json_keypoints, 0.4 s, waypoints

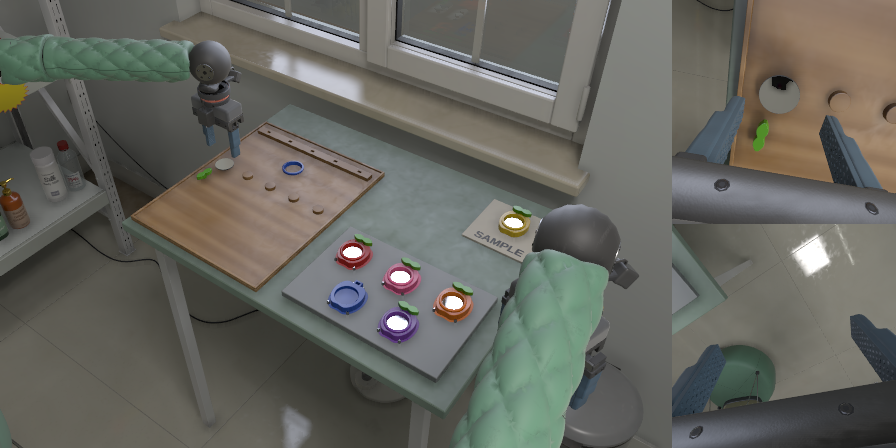R 774 -524 270, 0 0 -100, 0 -100 0, 110. L 782 392 73, 0 0 -100, 30 -95 0, 67. Camera 274 -820 995, 41 62 -67, 82 -57 -2
{"right": {"points": [773.6, -524.3, 389.5, 773.8, -459.1, 269.7, 773.8, -589.1, 269.4]}, "left": {"points": [782.4, 392.7, 193.2, 795.2, 350.9, 73.3, 768.7, 433.6, 73.1]}}

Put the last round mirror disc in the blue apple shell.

{"right": {"points": [774.6, -524.0, 389.2, 775.2, -459.0, 269.2, 773.4, -589.0, 269.2]}, "left": {"points": [782.8, 396.8, 184.7, 796.5, 355.9, 64.5, 769.4, 438.5, 64.8]}}
